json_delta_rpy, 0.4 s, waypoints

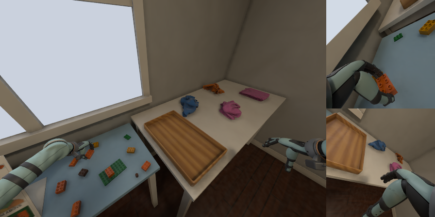R 379 -439 257, 0 0 -100, 100 0 0, 81, tips 13 -10 103, 18 89 104, 3 90 105. L 528 430 62, 0 1 -100, -100 6 0, 46, tips 13 -8 105, 17 -66 105, 4 -68 105. Base. Head -1 28. Camera 149 -1 649, 82 -1 -58, -1 -100 0

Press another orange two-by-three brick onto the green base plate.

{"right": {"position": {"x": 0.2, "y": -0.1, "z": -0.2}, "rotation": {"roll": 0.1, "pitch": 0.0, "yaw": 0.0}}, "left": {"position": {"x": -16.2, "y": -41.4, "z": 8.7}, "rotation": {"roll": 0.1, "pitch": 0.5, "yaw": 12.0}, "grip": 0.33, "thumb": {"thumb_x": 2.9, "thumb_y": -34.9, "thumb_z": -9.0}, "index": {"index_x": -0.3, "index_y": 22.3, "index_z": -5.6}, "middle": {"middle_x": 0.0, "middle_y": 12.5, "middle_z": -2.4}}}
